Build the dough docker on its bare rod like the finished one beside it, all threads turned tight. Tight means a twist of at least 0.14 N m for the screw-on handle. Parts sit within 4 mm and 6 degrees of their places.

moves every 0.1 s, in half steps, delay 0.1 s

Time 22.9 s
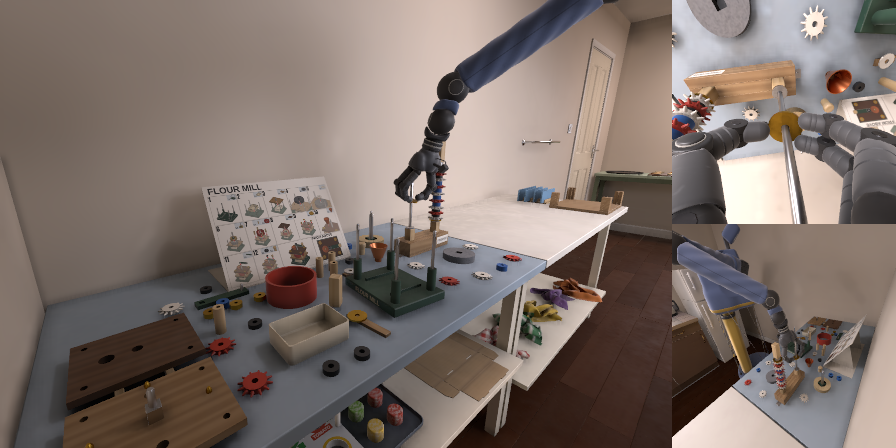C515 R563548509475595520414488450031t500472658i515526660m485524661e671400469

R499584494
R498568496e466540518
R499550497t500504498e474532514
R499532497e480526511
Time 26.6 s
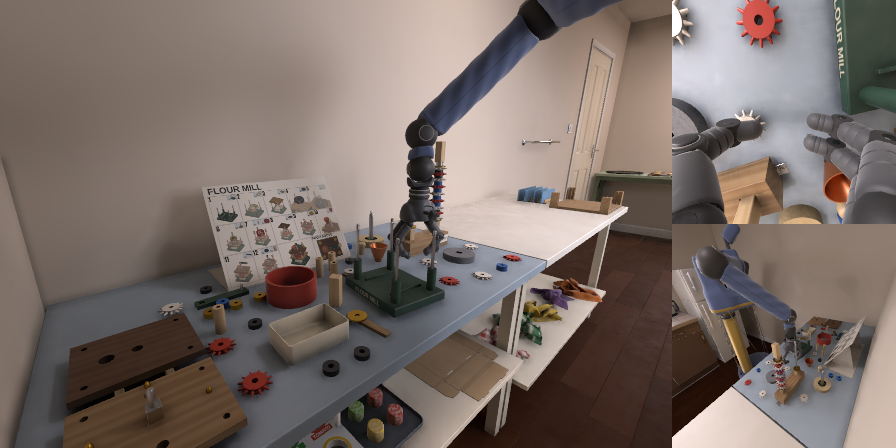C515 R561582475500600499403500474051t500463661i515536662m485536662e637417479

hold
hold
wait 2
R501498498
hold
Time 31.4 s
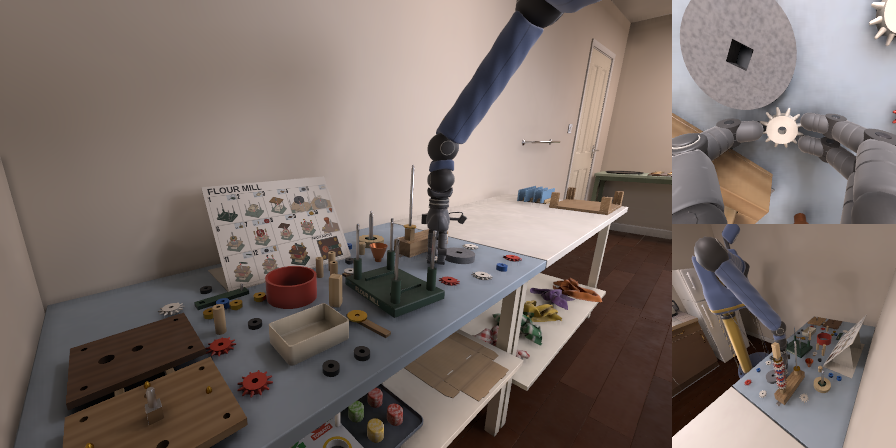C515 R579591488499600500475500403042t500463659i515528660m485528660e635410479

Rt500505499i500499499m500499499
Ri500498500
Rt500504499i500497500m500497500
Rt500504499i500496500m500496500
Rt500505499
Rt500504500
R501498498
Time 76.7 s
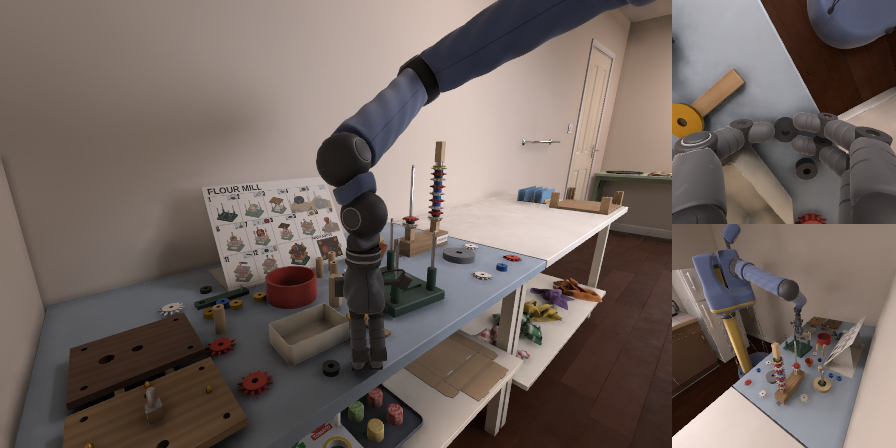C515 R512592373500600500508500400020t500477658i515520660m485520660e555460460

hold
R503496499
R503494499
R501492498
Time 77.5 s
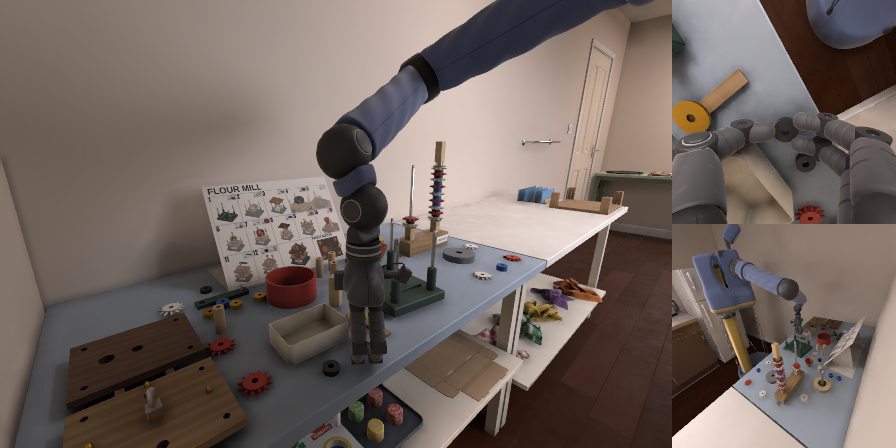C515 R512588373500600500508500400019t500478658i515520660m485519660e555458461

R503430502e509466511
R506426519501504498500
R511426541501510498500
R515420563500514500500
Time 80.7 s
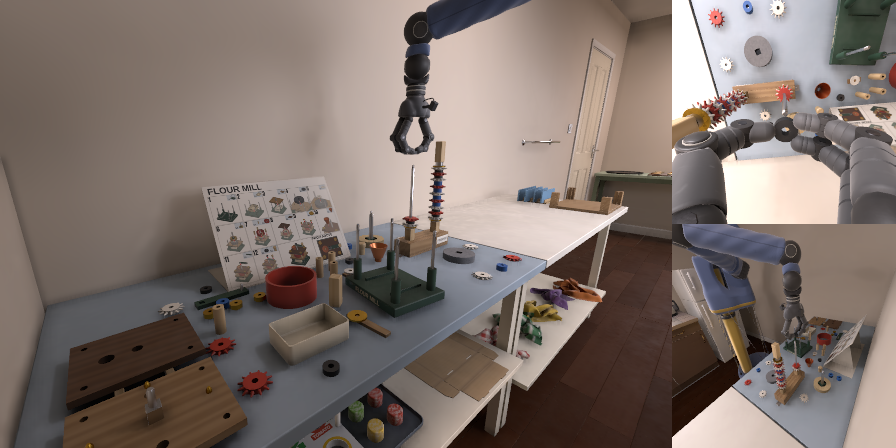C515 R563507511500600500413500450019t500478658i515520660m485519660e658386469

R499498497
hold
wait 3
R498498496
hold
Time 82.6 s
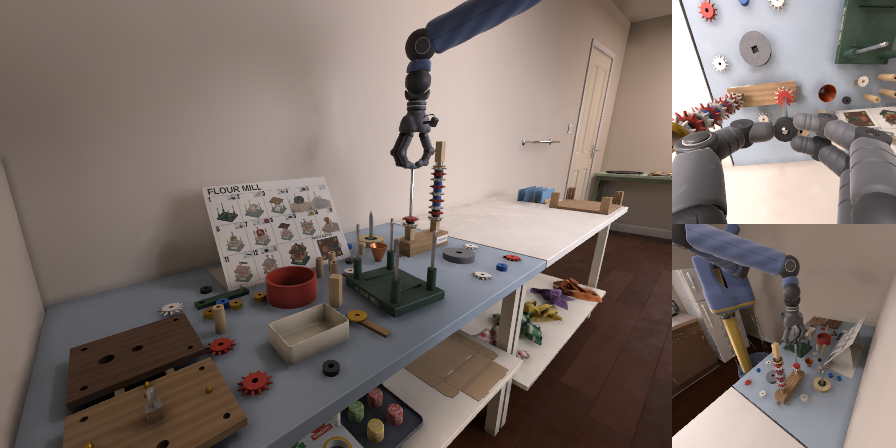C515 R563519509500600502413500450019t500478658i515520660m485519660e657388470

R499510497506500509500
R502514497513500516500e546522493
R505516496519500522500
R503518495521500526500
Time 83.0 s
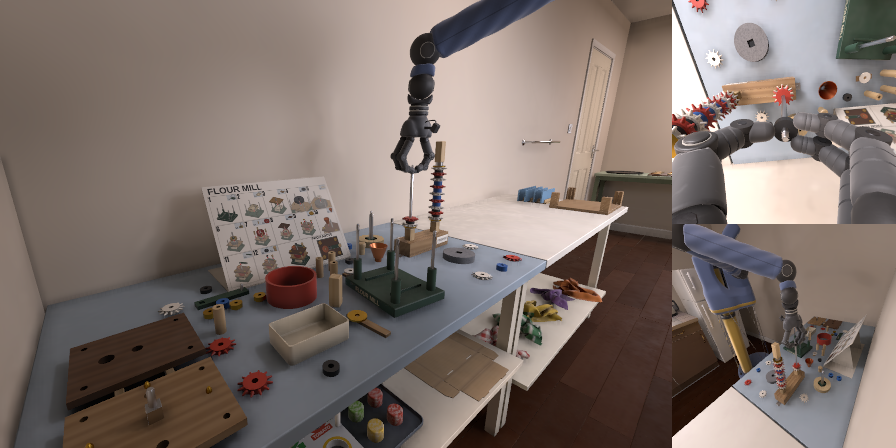C515 R563522509494600506413498450019t500478658i515520660m485519660e662390469

R502522497521500526500
R499530497516500523500
R499548497510500514500
R499568497e495546514
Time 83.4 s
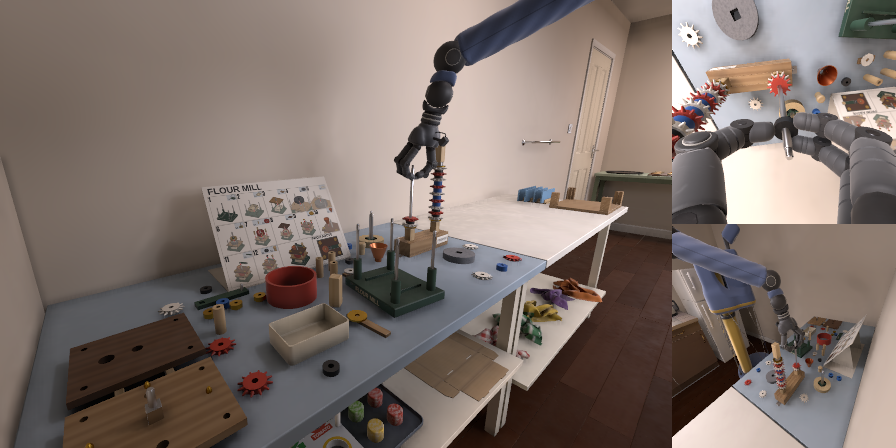C515 R563527509477595519414490449019t500478658i515520660m485519660e676395465

R498584496
R498590496
R499584497
R501572498e473540518
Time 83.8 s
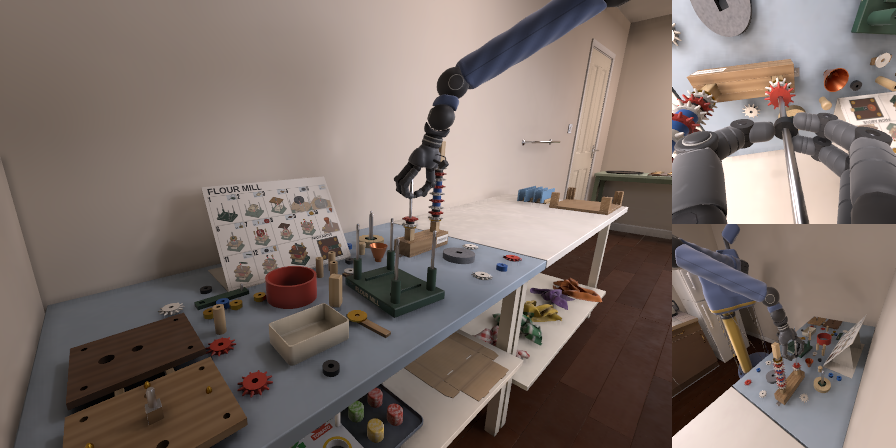C515 R563547509475595521415489449019t500478658i515520660m485519660e672405469

R501554496e478534514
R501536496e483524510
R499520497
R499508497
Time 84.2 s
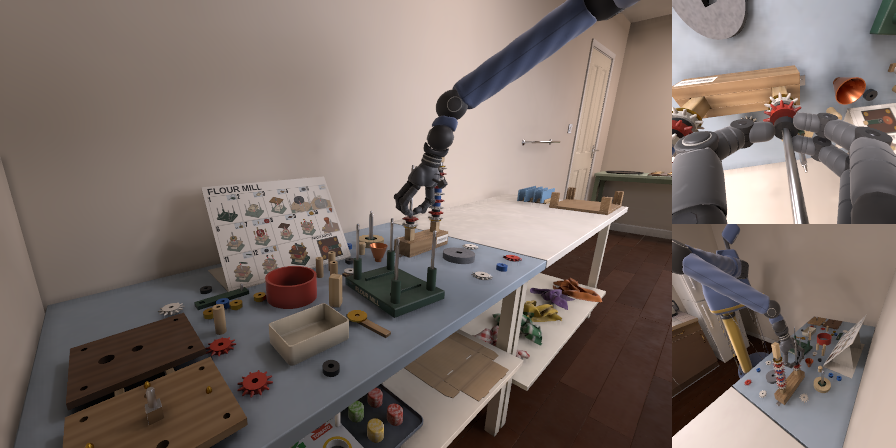C515 R563558509475594521415488449019t500478658i515520660m485519660e669409471

Rt500501500
R499498497t500499500i500501500m500501500
Rt500497500i500503500m500502500
Rt500496500i500504500m500504500
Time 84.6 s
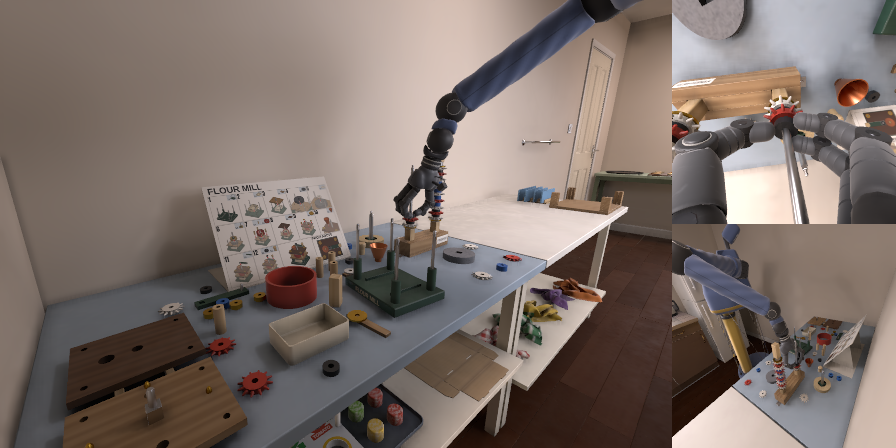C515 R563559509475594521415488449019t500478658i515520660m485519660e669409471

Rt500495501i500505500m500505500
Rt500492501i500506500m500507500
Rt500492501i500505500m500506500
Rt500493501
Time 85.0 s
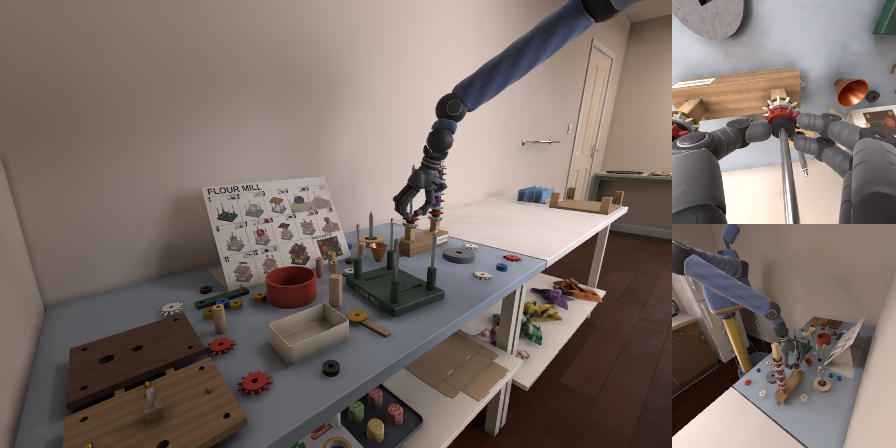C515 R563559509475595521415488449029t500473658i515525660m485524660e669409471

Rt500498500
Rt500502500
hold
Rt500502500
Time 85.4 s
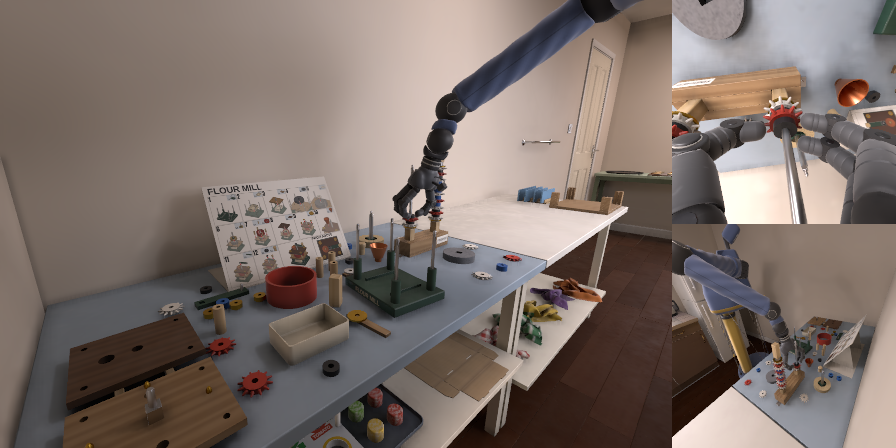C515 R563559509475595521415488449038t500468659i515528660m485528660e669409471

hold
hold
hold
hold
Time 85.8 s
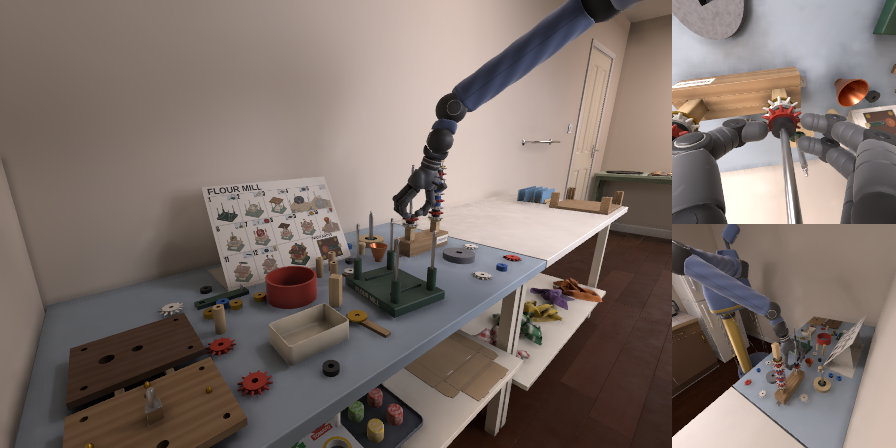C515 R563559509475594521415488449036t500470659i515528660m485528660e669409471

hold
R503486492
R509476484
R518480466
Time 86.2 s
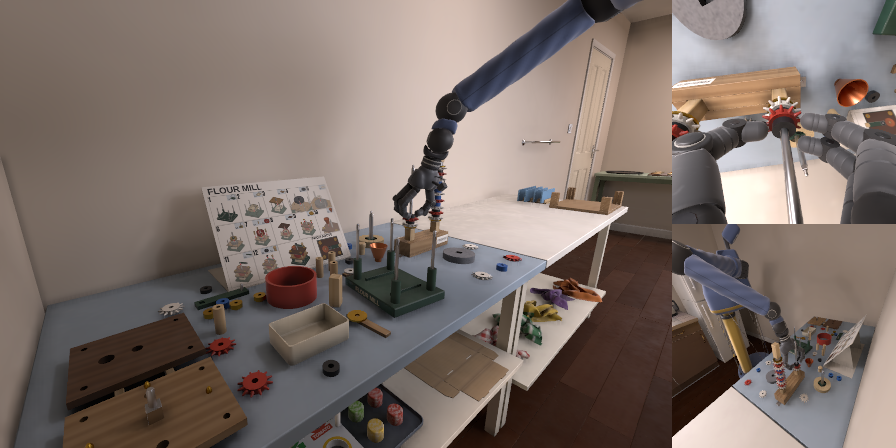C515 R563558509475594521415488449036t500470659i515528660m485528660e669409471

R527490450
R531494444e527500489
R530488445498500499500t500496500i500504500m500505500e531496487
R523466455495500497500t500493502i500508502m500508503
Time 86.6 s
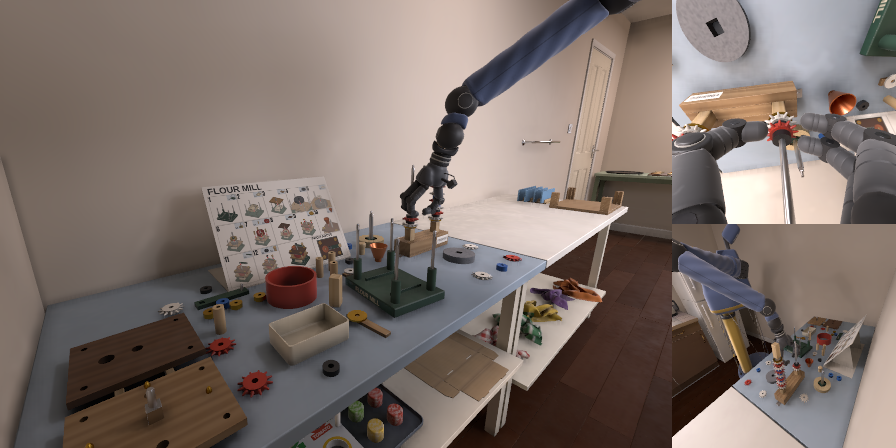C515 R569555498475594521415489449036t500470659i515528660m485528660e677405467

R514440469491500492500
R503412485487500487500m500504502
R494392498485500483500e468446500
R486380510481500478500e452446506
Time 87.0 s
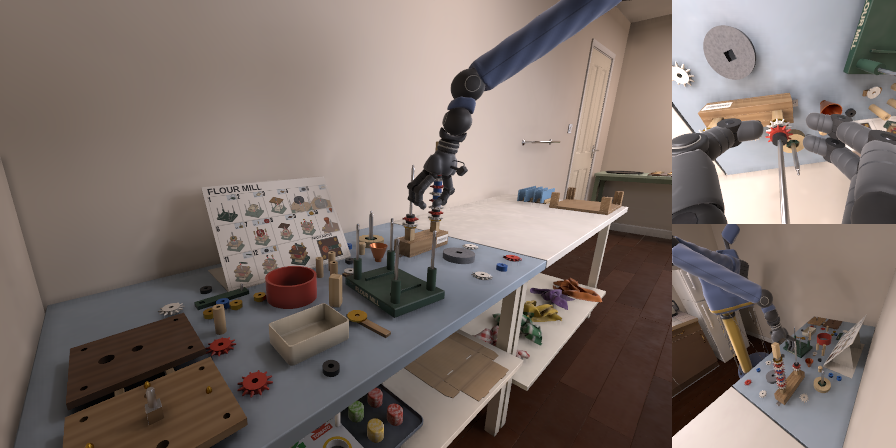C515 R572544493480597516414490450050t500463661i515536662m485535662e678398465

R480376518480500476500e437448510
R474384528483502479500e428456514
R468398539486502481500e425468517
R461428553491502489500
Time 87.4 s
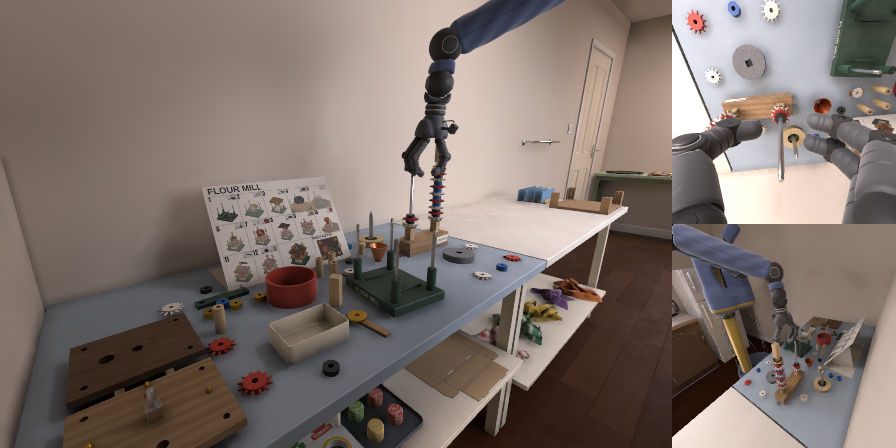C515 R570520497494600504413497451051t500463661i515536662m485536662e669386465

R455460566495502494500
R451498578
R447528585501502498500
R450556587
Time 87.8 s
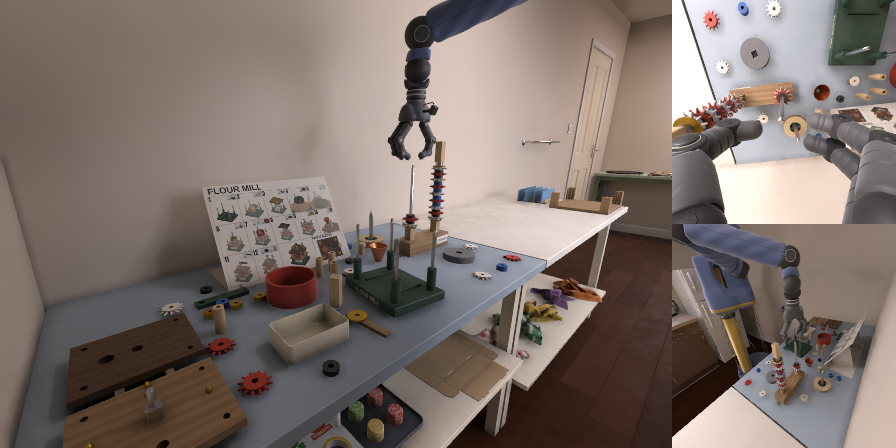C515 R561511510500600499412499452051t500463661i515536662m485536662e655385469

R457574587503504499500
R472590583e418568531
R491602574502504501500
R513612560
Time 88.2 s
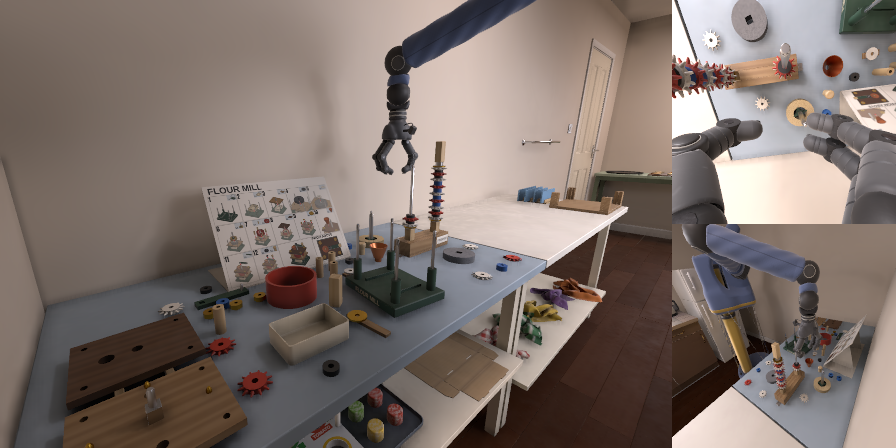C515 R552526529501600499411500454051t500463661i515536662m485536662e637395476

R532616546504502501500
R543616532504502501500
R548614526503502502500
R549608521503502502500e472556510
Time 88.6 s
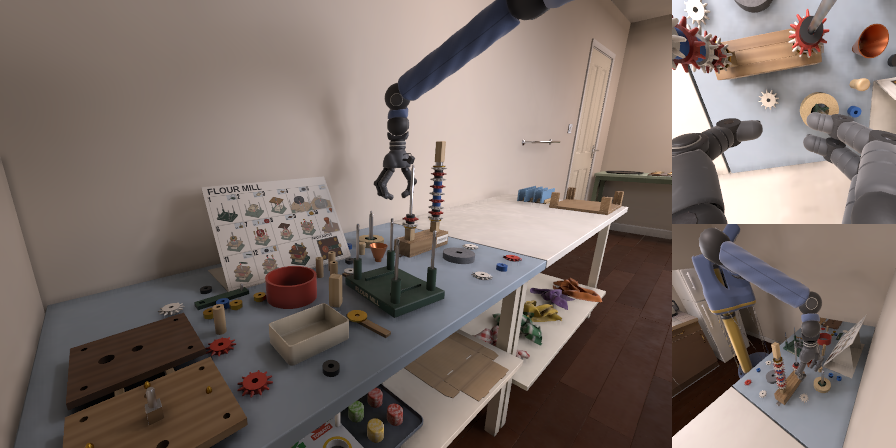C515 R557551540501600498410500455051t500463661i515536662m485536662e628405479

R540600515e467558509
R528586509
R517570504
R507550500
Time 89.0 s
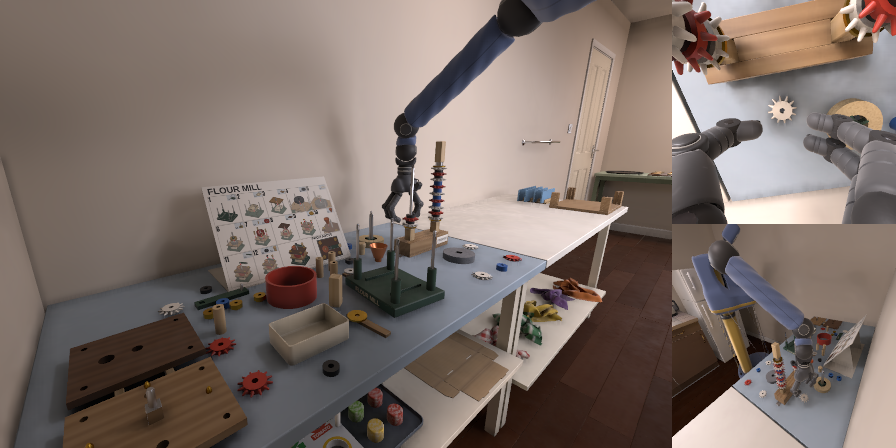C515 R564573544500600499410500456051t500463661i515536662m485536662e623414480

R501532498
R501518498
R502510497
R502504497
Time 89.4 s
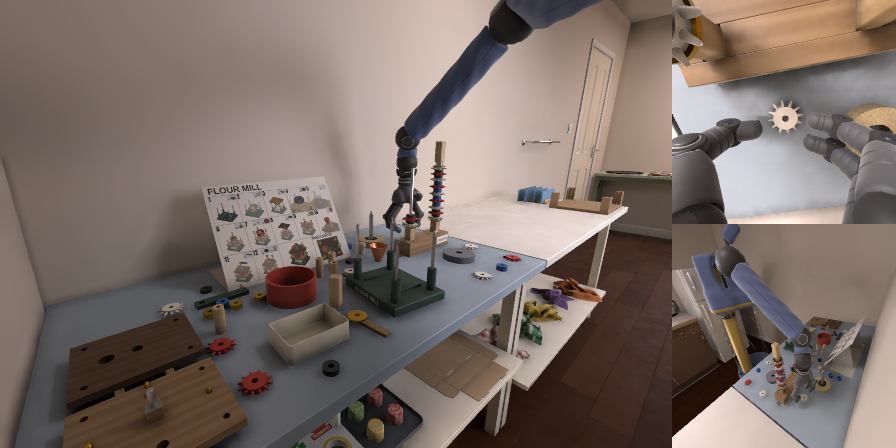C515 R565582544500600500410500456051t500463661i515536662m485536662e619418480

R501500498500502500500
hold
hold
hold
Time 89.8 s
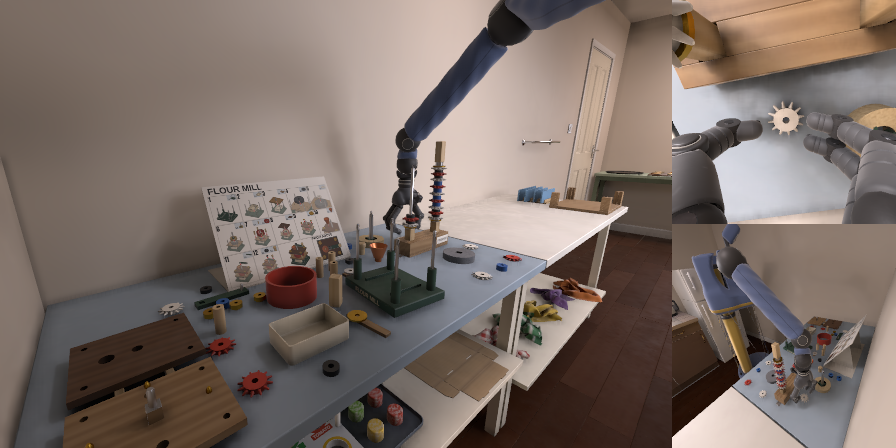C515 R565583544500600500410500457051t500463661i515536662m485536662e618419480

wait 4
R502508497t500501499i500499499m500499499
R501518498
R499526497m500499499
R498526499t500500499m500500499
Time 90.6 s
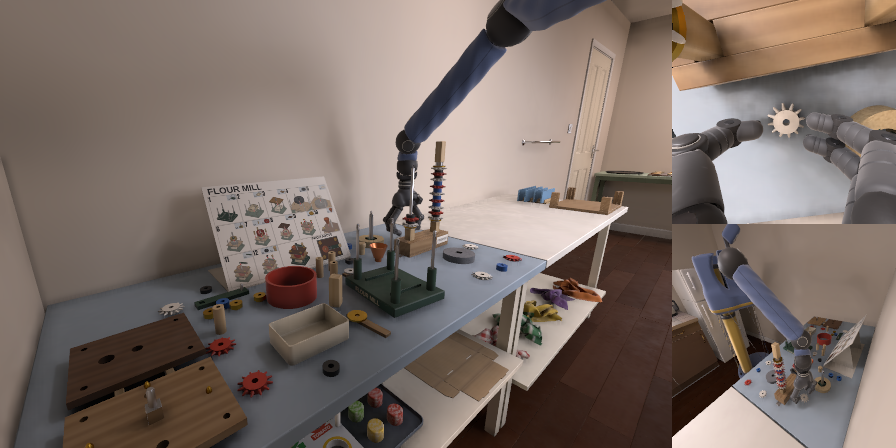C515 R566585544500600499410500457049t500464660i515535661m485535662e617420480

R499522497
R499514497502502501500
R502508497
hold
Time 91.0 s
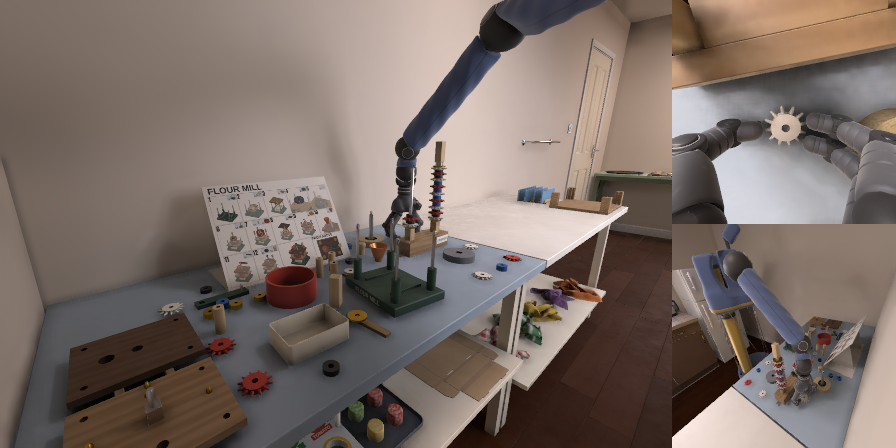C515 R565590544500600500410500457049t500464659i515535661m485535661e613423480

R499500497
R501498498t500504499i500496499m500496499
Ri500495499m500495499
hold
